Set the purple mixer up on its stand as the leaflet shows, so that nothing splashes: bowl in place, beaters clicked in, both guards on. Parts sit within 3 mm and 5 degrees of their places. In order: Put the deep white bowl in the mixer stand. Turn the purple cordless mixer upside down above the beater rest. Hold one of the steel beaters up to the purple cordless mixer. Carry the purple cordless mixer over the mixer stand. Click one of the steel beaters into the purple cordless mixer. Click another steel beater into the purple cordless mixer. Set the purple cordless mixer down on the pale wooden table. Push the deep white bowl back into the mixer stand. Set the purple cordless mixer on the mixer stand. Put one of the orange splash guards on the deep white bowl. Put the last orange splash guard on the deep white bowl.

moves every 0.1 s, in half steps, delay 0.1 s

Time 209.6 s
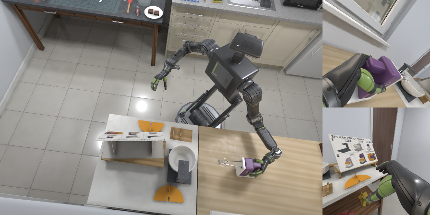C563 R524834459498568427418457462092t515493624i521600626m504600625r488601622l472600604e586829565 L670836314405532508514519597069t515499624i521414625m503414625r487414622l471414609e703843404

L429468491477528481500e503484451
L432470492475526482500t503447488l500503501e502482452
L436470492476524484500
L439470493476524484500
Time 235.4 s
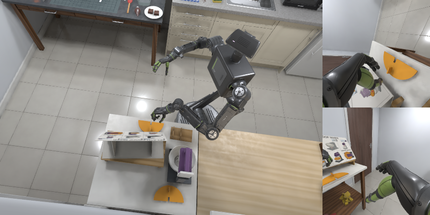C563 R525834498475568431410457490092t515493624i521600626m504600625r488601622l472600604e617829579 L518846396484584448592494462027t515475624i523434625m506433625r490460566l479461560e606820371

L467546510485468513500t501492498i500503499m500504499r500500498l500499499
L475542505486470512500t500504501i500497501m500498501r500500501l500500501
L480538499489476509500
L487534488492484507500t499505501
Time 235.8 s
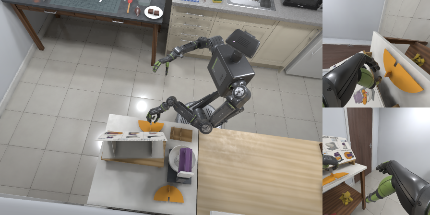C563 R525834498475568431410457490092t515493624i521600626m504600625r488601622l472600604e617829579 L511857397491577436599497483021t516470624i523435625m506435625r490460565l478461559e601825383

L493528482
L498520483500498503500
L501512486
hold
